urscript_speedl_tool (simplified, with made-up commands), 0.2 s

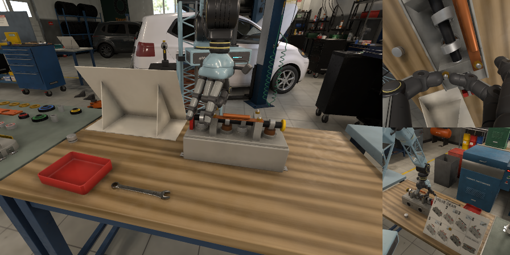R 84 236 587, 0 100 -1, -61 0 -79, 9, tips 0 -17 158, 30 97 175, 0 15 160, -30 106 172. Base. Camera 394, 0 47 88, 100 0 0

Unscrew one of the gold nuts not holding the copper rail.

speedl(in_tool([0.000, -0.004, 0.001, -0.01, 0.00, 1.68]), a=5)
rq_move(233)
set_thumb([0.000, 0.000, 0.000])
set_index([0.000, 0.052, -0.032])
set_middle([0.000, 0.005, 0.000])
set_ring([0.000, 0.035, -0.024])
set_base([0.000, 0.000, 0.00])
